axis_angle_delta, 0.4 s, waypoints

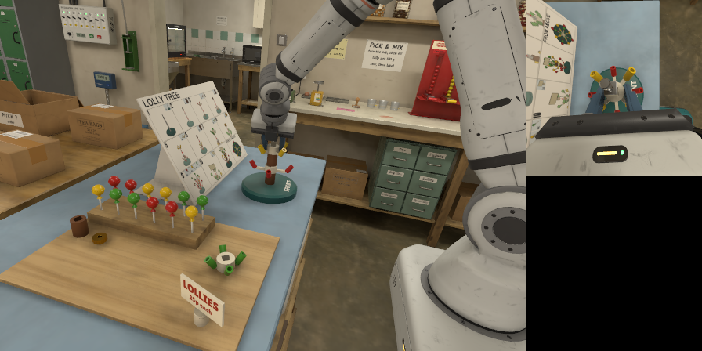R 506 -324 141, 8 -54 -84, -99 -12 -1, 35. Base. Camera 322 466 421, 23 -88 -42, -95 -29 8

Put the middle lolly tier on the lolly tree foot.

position: 0.0 0.0 -0.2; rotation: 0.79 0.62 -0.01 0.5; gripper: 4.9
base: 0.0 0.0 0.0
